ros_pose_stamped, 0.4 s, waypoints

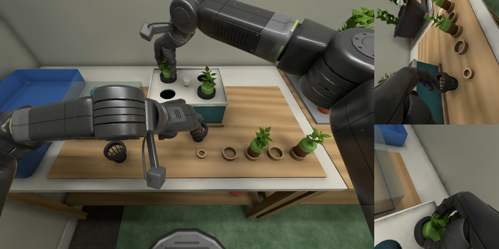R 645 65 928, 0 0 -100, 80 61 -1, 38, tips 14 19 125, 21 72 126, 4 72 126, -12 66 121, -27 69 110. L 423 23 885, 37 16 -91, -39 92 0, 74, tips 15 -2 125, 24 -91 125, 6 -91 126, -10 -40 66, -22 -39 59. Base. Head 0 41. Camera 170 1 1245, 61 0 -79, 0 -100 0
right_pose: {position: {x: 0.6447, y: 0.0654, z: 0.9280}, orientation: {x: -0.444, y: -0.896, z: 0.003, w: 0.001}}
right_gripper: {position: 0.0378}
right_thumb: {thumb_x: 0.0143, thumb_y: 0.0193, thumb_z: 0.1247}
right_index: {index_x: 0.0210, index_y: 0.0721, index_z: 0.1257}
right_middle: {middle_x: 0.0043, middle_y: 0.0721, middle_z: 0.1256}
right_ring: {ring_x: -0.0125, ring_y: 0.0662, ring_z: 0.1214}
right_little: {little_x: -0.0274, little_y: 0.0690, little_z: 0.1098}
left_pose: {position: {x: 0.4235, y: 0.0234, z: 0.8851}, orientation: {x: -0.193, y: 0.959, z: 0.041, w: 0.203}}
left_gripper: {position: 0.0740}
left_thumb: {thumb_x: 0.0147, thumb_y: -0.0021, thumb_z: 0.1246}
left_index: {index_x: 0.0241, index_y: -0.0910, index_z: 0.1253}
left_middle: {middle_x: 0.0064, middle_y: -0.0911, middle_z: 0.1256}
left_ring: {ring_x: -0.0102, ring_y: -0.0403, ring_z: 0.0661}
left_little: {little_x: -0.0217, little_y: -0.0388, little_z: 0.0594}
base: {forward: 0.0000, left: 0.0000, turn_left: 0.000}
head: {pan: -0.002, tilt: 0.723}

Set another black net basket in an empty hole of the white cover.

right_pose: {position: {x: 0.6422, y: 0.0632, z: 1.0007}, orientation: {x: -0.442, y: -0.897, z: 0.002, w: -0.001}}
right_gripper: {position: 0.0507}
right_thumb: {thumb_x: 0.0149, thumb_y: 0.0127, thumb_z: 0.1248}
right_index: {index_x: 0.0210, index_y: 0.0807, index_z: 0.1258}
right_middle: {middle_x: 0.0043, middle_y: 0.0808, middle_z: 0.1257}
right_ring: {ring_x: -0.0125, ring_y: 0.0812, ring_z: 0.1215}
right_little: {little_x: -0.0277, little_y: 0.0834, little_z: 0.1090}
left_pose: {position: {x: 0.4234, y: 0.0234, z: 0.8852}, orientation: {x: -0.192, y: 0.959, z: 0.042, w: 0.203}}
left_gripper: {position: 0.0742}
left_thumb: {thumb_x: 0.0147, thumb_y: -0.0022, thumb_z: 0.1246}
left_index: {index_x: 0.0240, index_y: -0.0912, index_z: 0.1253}
left_middle: {middle_x: 0.0063, middle_y: -0.0913, middle_z: 0.1257}
left_ring: {ring_x: -0.0102, ring_y: -0.0404, ring_z: 0.0661}
left_little: {little_x: -0.0212, little_y: -0.0393, little_z: 0.0591}
base: {forward: 0.0000, left: 0.0001, turn_left: 0.000}
